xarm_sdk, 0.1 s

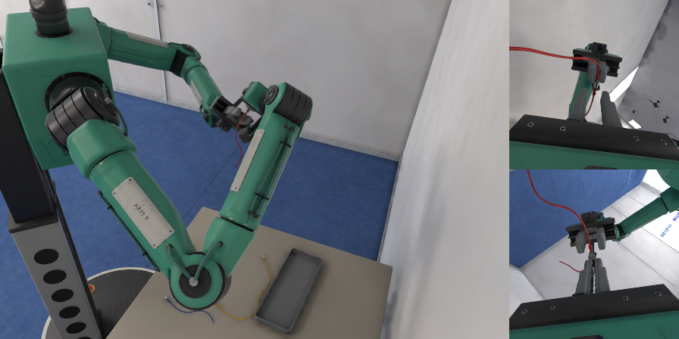R 455 -244 473, 2 88 -48, -69 36 63, 4. L 432 -233 442, -2 -87 48, -69 36 62, 22. Camera 95 -1058 988, 32 71 -63, 92 -39 3
right.set_servo_cartesian([455.1, -243.7, 473.1, 127.4, 37.6, -156.2])
right.set_gripper_position(34)
left.set_servo_cartesian([431.9, -233.4, 442.1, 52.2, -37.8, 24.3])
left.set_gripper_position(173)

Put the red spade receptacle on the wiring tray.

right.set_servo_cartesian([455.2, -243.5, 472.7, 127.5, 37.6, -156.1])
right.set_gripper_position(1)
left.set_servo_cartesian([434.5, -209.5, 433.0, 52.2, -37.8, 24.3])
